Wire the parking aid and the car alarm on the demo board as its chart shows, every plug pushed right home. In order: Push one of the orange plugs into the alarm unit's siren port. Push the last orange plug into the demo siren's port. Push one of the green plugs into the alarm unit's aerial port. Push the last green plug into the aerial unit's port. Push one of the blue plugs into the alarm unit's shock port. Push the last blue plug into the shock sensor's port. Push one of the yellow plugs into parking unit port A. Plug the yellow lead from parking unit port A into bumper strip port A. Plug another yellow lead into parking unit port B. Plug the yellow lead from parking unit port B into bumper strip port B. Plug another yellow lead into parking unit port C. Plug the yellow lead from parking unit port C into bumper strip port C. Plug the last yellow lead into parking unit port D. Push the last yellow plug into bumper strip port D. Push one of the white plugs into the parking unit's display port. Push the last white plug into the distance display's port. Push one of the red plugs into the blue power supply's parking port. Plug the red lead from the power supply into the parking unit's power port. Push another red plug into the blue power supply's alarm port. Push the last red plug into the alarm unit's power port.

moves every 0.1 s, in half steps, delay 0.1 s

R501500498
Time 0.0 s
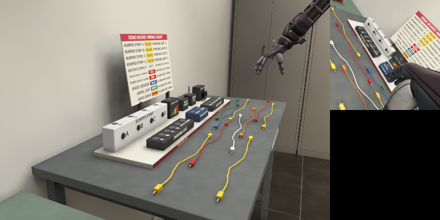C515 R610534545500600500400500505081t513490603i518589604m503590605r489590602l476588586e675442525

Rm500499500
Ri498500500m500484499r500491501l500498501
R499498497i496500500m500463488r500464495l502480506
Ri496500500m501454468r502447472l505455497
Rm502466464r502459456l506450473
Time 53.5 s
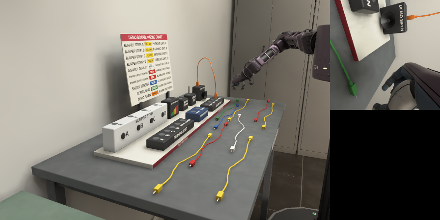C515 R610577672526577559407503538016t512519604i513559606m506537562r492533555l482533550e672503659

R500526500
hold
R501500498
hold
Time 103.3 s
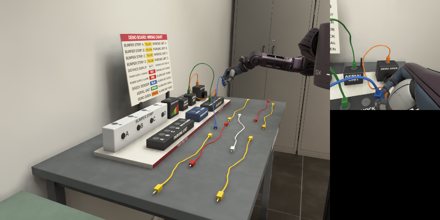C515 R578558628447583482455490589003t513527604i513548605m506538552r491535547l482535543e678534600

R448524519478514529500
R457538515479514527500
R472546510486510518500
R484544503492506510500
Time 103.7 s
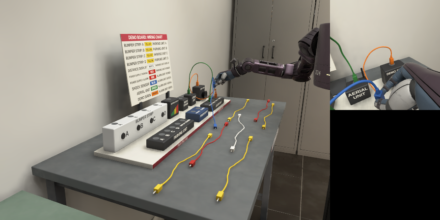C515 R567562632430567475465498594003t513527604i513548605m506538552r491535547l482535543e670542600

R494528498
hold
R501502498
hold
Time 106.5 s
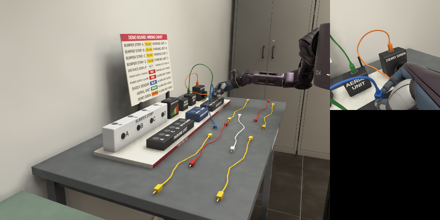C515 R566574630426563475468499595003t513527604i513548605m506538552r491535547l482535543e670549595

R498496499
R498492499
R499490497
R499490497
R499492497
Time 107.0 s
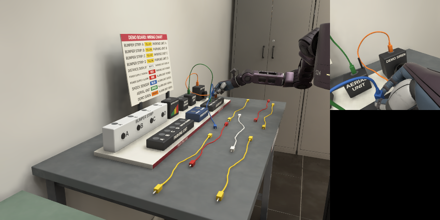C515 R566573630426562475468500595003t513527604i513548605m506538552r491535547l482535543e670548595

hold
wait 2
R501500498
R501502496499500497500
R501504496
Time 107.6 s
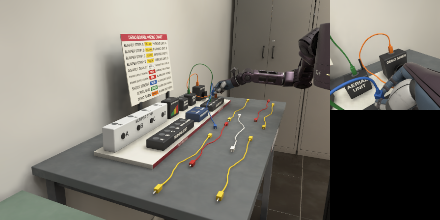C515 R566572630426562475468500595003t513527604i513548605m506538552r491535547l482535543e670548595

R499504496499500496500
R501504496
R499504496
R501506498
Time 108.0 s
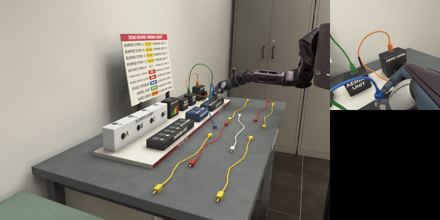C515 R567573630428564474468501595003t513527604i513548605m506538552r491535547l482535543e670548596

R499506497
R499506497
R499506497
R500508500
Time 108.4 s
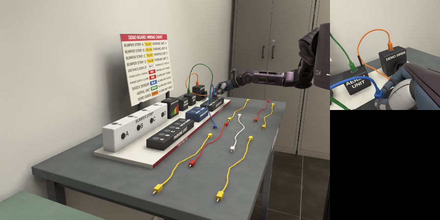C515 R567574630428564474468501595003t513527604i513548605m506538552r491535547l482535543e670548595

R500508500
R499500497
hold
hold
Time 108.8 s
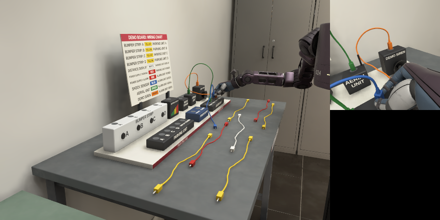C515 R567575630427564475468501595003t513527604i513548605m506538552r491535547l482535543e670548595

hold
hold
hold
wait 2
R498494499
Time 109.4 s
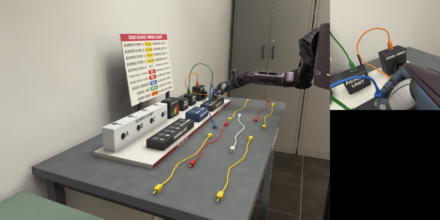C515 R567575630428564475468501595003t513527604i513548605m506538552r491535547l482535543e670548595

R498490499
R499488497
R499488497
hold
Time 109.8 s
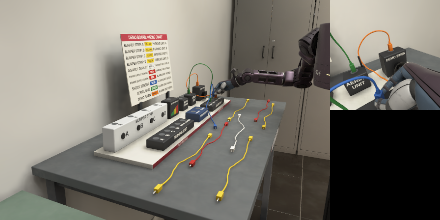C515 R567573630428564475468501595003t513527604i513548605m506538552r491535547l482535543e670548596

hold
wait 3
R498500499
R496502501
R495504503
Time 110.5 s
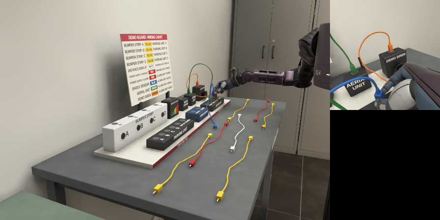C515 R566573630428564474468501595003t513527604i513548605m506538552r491535547l482535543e670547596

R495504503
R496504501
R498504499
hold
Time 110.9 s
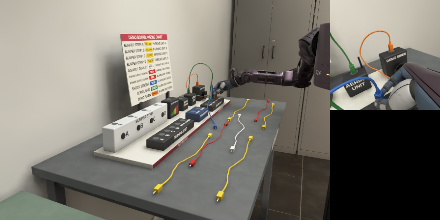C515 R566573630428564474468501595003t513527604i513548605m506538552r491535547l482535543e669547596

R501504498
R499506497
R498508499
R498510499
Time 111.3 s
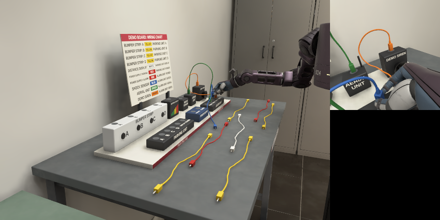C515 R566574630428564475468501595003t513527604i513548605m506537552r491535547l482535543e669548596

R499510497
R499500497
hold
R498500499
